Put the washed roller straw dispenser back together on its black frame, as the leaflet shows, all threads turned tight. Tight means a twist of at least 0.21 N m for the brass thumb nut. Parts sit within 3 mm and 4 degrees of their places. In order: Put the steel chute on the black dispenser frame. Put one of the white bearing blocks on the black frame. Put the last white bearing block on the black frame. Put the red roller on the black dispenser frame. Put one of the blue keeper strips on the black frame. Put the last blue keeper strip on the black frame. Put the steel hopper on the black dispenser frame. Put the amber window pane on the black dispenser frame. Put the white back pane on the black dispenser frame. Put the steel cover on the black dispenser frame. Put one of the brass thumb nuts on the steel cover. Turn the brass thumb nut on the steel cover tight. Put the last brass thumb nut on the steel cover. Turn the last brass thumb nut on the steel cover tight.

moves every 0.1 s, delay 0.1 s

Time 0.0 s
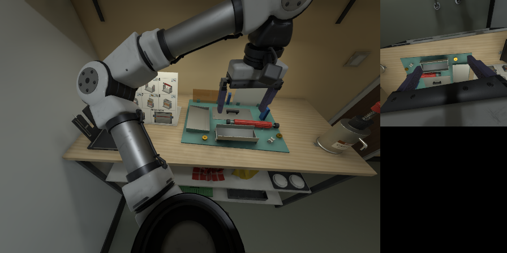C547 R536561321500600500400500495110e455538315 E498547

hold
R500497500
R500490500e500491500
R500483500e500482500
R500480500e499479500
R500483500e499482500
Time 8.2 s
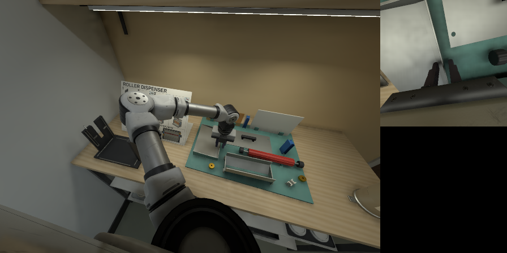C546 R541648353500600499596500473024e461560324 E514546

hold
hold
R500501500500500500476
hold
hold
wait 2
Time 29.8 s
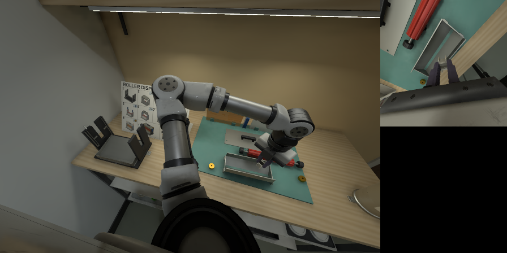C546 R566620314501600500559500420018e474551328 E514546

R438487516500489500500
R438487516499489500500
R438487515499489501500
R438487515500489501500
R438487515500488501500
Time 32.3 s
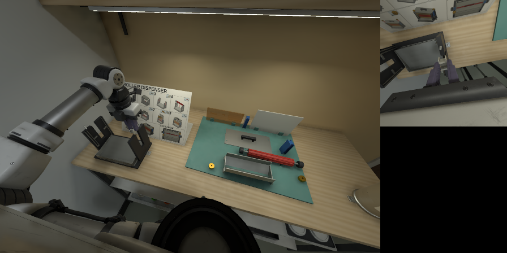C546 R439605345500600501597500477018e417560259 E514546

hold
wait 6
R501501500
R501503501
R501505501
R501506501
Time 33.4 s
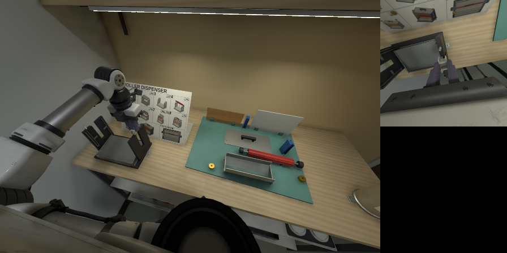C546 R439606345500600501597500477018e417561259 E514546

R500506500
R500505500
R500503500
hold
R500501500
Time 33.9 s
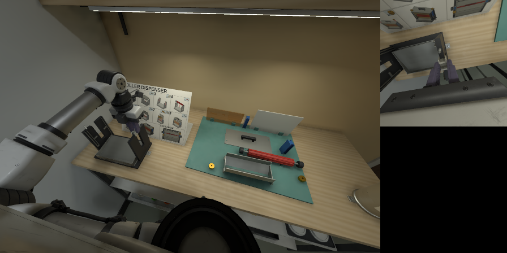C546 R439608345500600501597500477018e417562259 E514546

hold
R500500500
R500503500
R500510500
R500521500
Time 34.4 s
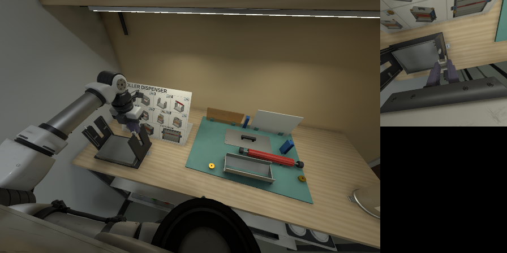C546 R439611345500600501597500477018e417563259 E514546

R500532500
R500537500
R500537500
R500530500
R500520500
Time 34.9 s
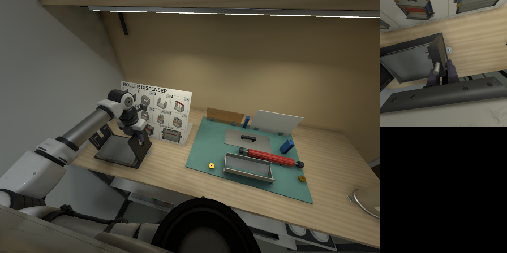C546 R439628345501600501597499477018e416572259 E514546

R500511500
hold
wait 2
R500500500500500500510
hold
hold
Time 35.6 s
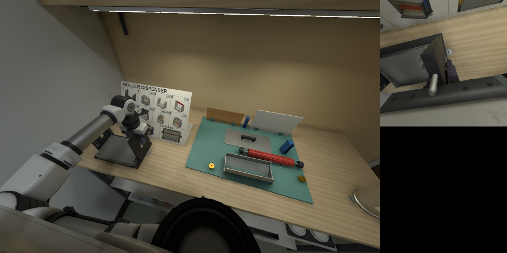C546 R439631345501600501597500477018e416573259 E514546

hold
hold
hold
R500496500
R499489500
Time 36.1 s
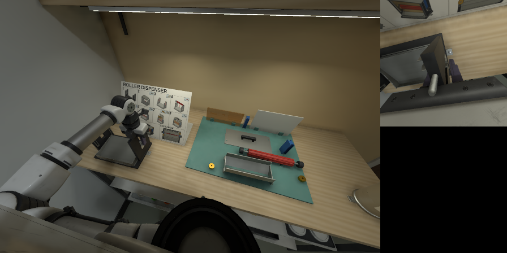C546 R439631345501600501597500477028e416573259 E514546

R499480500
R500471500
R500466500
R501464500
R501463500e503484503
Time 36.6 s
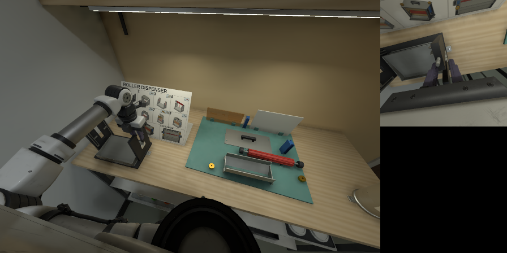C546 R439617345500600501597500477028e417565259 E514546

R501463500e503486503
R508466500
R520470501500502500500
R536480502500504500500
R550494503500506500500
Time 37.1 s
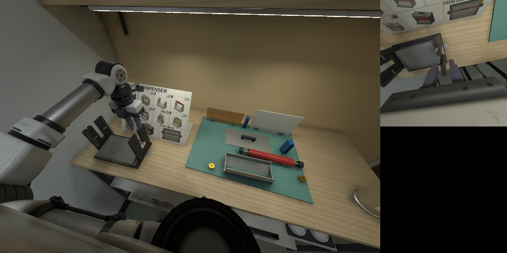C546 R447598346500600501597500474028e419557263 E514546

R559503504500507500500
R562506503500508500500
R562507503500509500500
R563507504500510500500
R563507504500511500503
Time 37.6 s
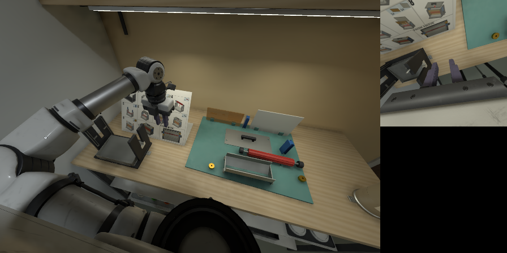C546 R481601348500600501591501459028e424554279 E514546

R563507503500512501500
R562507503501512501500
R562507504501512501500
R562507504501512500504
R562507504501513501500
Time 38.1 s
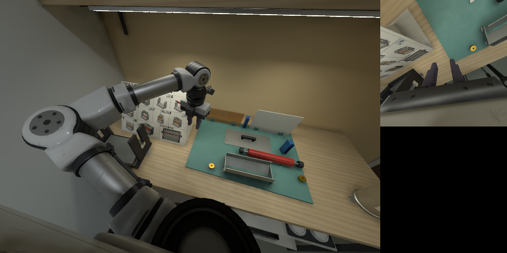C546 R514605350498600502580503440032e439551303 E514546

R563507504502513501500
R563507503502513501500
R562507503501513501500
R562507504501514501503e551505533
R563507504502514500500
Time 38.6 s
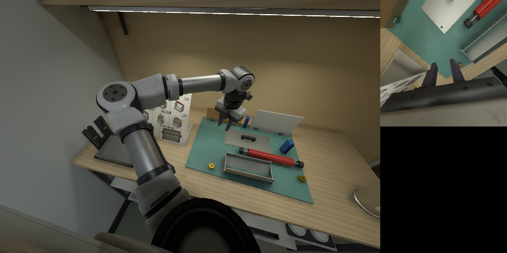C546 R545608352496600504564506423035e465550324 E514546

R563507504502513500500
R562507504502513500500
R562507503502512500500
R562507504502512500500
R563507504501512500500
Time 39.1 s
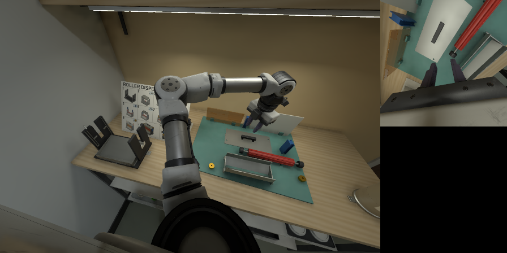C546 R579612354496600508543509410035e497553334 E514546

R563507504501511500500
R563507504501511500500
R563507504501510499500
R562507504501509499500
R561509504500508499500
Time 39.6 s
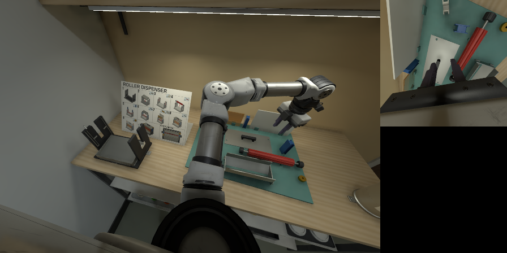C546 R617616357498599510523510403035e531559332 E514546

R559512504500507499500
R549520504501506500500
R533532504501504500500
R517540503
R506541503
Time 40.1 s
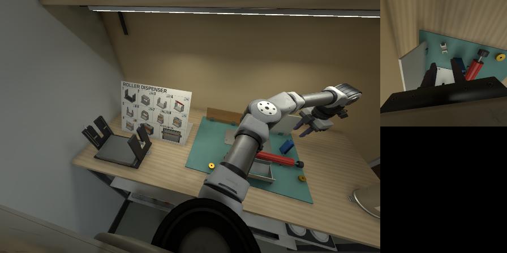C546 R640629358498599510514510401035e556569322 E514546

R501534502
R499523501
R499512501
R499505501
hold
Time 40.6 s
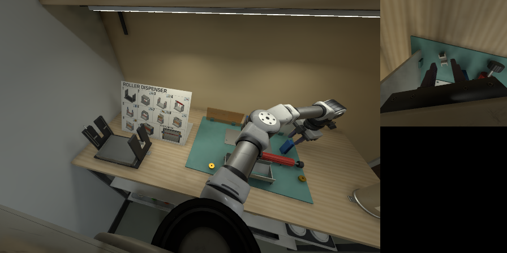C546 R640640359499599510514511402035e557575322 E514546

R500500500
hold
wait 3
R500507501
R500513502
R500515502
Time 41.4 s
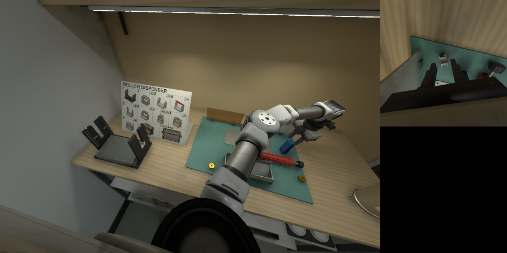C546 R640642359499599510514510402035e557577322 E514546

R500512502
R500508501
hold
hold
R500499500500501499465
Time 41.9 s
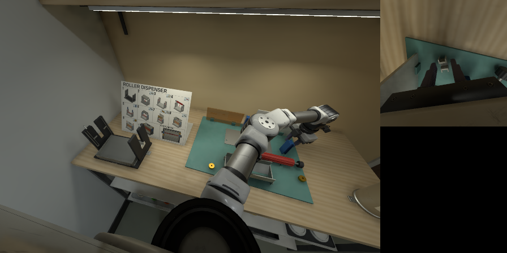C546 R640647360499599510514510402035e557578322 E514546

hold
R500500500500500500500
R500500500
hold
hold
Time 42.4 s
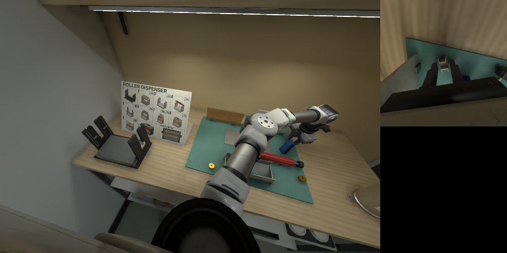C546 R640646360499599510513510401018e557578322 E514546

hold
hold
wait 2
R500495500
R500489500
R500482500
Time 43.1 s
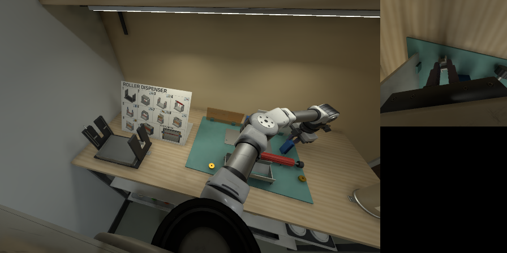C546 R640644360499599511513510401018e556577322 E514546

R500479499
R500482500
R500489500
R500495500
hold
